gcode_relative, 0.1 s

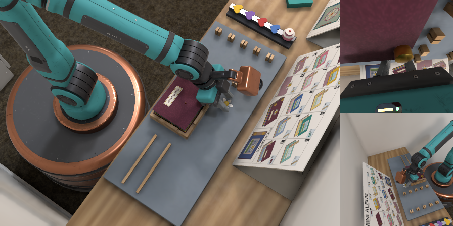R 613 -86 50, 50 -8 -86, 15 99 0, 35. Base. Camera 584 -568 1140, -11 36 -93, 98 17 -5

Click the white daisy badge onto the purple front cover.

G4 P0
